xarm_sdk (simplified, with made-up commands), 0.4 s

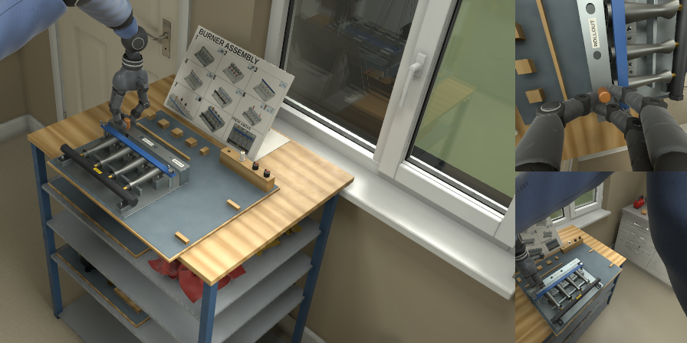R 564 -773 1000, -11 8 -99, -51 85 12, 1, tips 0 -14 175, 15 21 179, -15 -4 171. Base. Camera -1074 -880 2131, 77 -15 -62, -10 -99 12
arm.set_servo_cartesian([564.0, -773.0, 1000.3, 172.8, -2.8, -148.9])
arm.set_gripper_position(3)
arm.move_thumb(0.0, -14.4, 174.7)
arm.move_index(15.2, 21.4, 179.2)
arm.move_middle(-15.2, -3.9, 171.4)
base.move(0.0, 0.0, 0.0)

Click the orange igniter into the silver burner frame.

arm.set_servo_cartesian([563.4, -773.3, 1004.9, 172.8, -2.8, -149.0])
arm.set_gripper_position(96)
arm.move_thumb(0.0, -20.8, 174.9)
arm.move_index(15.2, 24.6, 177.8)
arm.move_middle(-15.2, 16.4, 175.9)
base.move(-0.1, 0.0, 0.0)
